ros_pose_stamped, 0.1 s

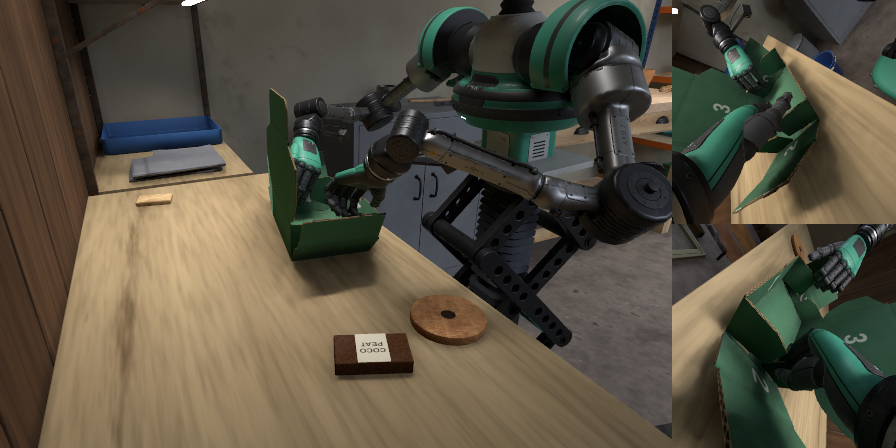R 493 -114 883, 43 1 -90, 0 100 1, 0, tips 15 42 124, 21 54 126, 3 53 126, -13 52 121, -29 49 108. L 462 156 912, 30 -3 -95, 5 100 -2, 0, tips 64 -96 80, 22 -71 100, 5 -75 107, -12 -70 101, -31 -62 87. Base. Camera 740 833 1241, -31 -86 -40, -94 34 -1
right_pose: {position: {x: 0.4930, y: -0.1144, z: 0.8832}, orientation: {x: 0.003, y: 0.976, z: 0.006, w: 0.219}}
right_gripper: {position: 0.0000}
right_thumb: {thumb_x: 0.0150, thumb_y: 0.0418, thumb_z: 0.1241}
right_index: {index_x: 0.0211, index_y: 0.0544, index_z: 0.1263}
right_middle: {middle_x: 0.0034, middle_y: 0.0532, middle_z: 0.1256}
right_ring: {ring_x: -0.0126, ring_y: 0.0518, ring_z: 0.1211}
right_little: {little_x: -0.0288, little_y: 0.0489, little_z: 0.1085}
left_pose: {position: {x: 0.4621, y: 0.1563, z: 0.9123}, orientation: {x: 0.024, y: 0.988, z: -0.013, w: 0.152}}
left_gripper: {position: 0.0000}
left_thumb: {thumb_x: 0.0642, thumb_y: -0.0956, thumb_z: 0.0798}
left_index: {index_x: 0.0220, index_y: -0.0714, index_z: 0.0998}
left_middle: {middle_x: 0.0049, middle_y: -0.0751, middle_z: 0.1065}
left_ring: {ring_x: -0.0122, ring_y: -0.0697, ring_z: 0.1011}
left_little: {little_x: -0.0311, little_y: -0.0622, little_z: 0.0869}
base: {forward: 0.0000, left: 0.0000, turn_left: 0.000}

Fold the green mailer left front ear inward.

right_pose: {position: {x: 0.4932, y: -0.1156, z: 0.8787}, orientation: {x: 0.004, y: 0.976, z: 0.005, w: 0.215}}
right_thumb: {thumb_x: 0.0204, thumb_y: 0.0684, thumb_z: 0.1112}
right_index: {index_x: 0.0192, index_y: 0.0327, index_z: 0.1164}
right_middle: {middle_x: 0.0038, middle_y: 0.0488, middle_z: 0.1236}
right_ring: {ring_x: -0.0122, ring_y: 0.0511, ring_z: 0.1201}
right_little: {little_x: -0.0263, little_y: 0.0463, little_z: 0.1075}
left_pose: {position: {x: 0.4775, y: 0.1544, z: 0.8994}, orientation: {x: 0.027, y: 0.988, z: -0.005, w: 0.152}}
left_thumb: {thumb_x: 0.0640, thumb_y: -0.0957, thumb_z: 0.0798}
left_index: {index_x: 0.0231, index_y: -0.0724, index_z: 0.1027}
left_middle: {middle_x: 0.0043, middle_y: -0.0745, middle_z: 0.1066}
left_ring: {ring_x: -0.0122, ring_y: -0.0696, ring_z: 0.1011}
left_little: {little_x: -0.0312, little_y: -0.0625, little_z: 0.0864}
base: {forward: 0.0000, left: -0.0001, turn_left: 0.000}
